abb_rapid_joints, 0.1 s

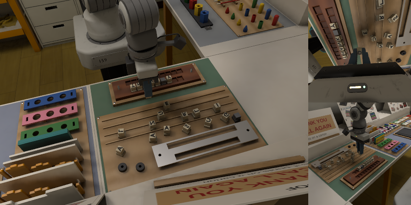R joints -9 16 125 0 39 -76, 465 65 874, 0 0 -100, 100 -8 0, 14. Torso joints 415. Camera 922 -12 1349, -64 13 -75, 27 96 -6
MoveAbsJ [-9.2,15.9,124.9,-0.2,39.0,-76.1], vmax, fine, tool0;
g_MoveTo 13.7;
Set_torso [415.0];

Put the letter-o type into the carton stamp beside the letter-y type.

MoveAbsJ [-17.5,13.6,128.3,-0.3,38.0,-69.7], vmax, fine, tool0;
g_MoveTo 0.0;
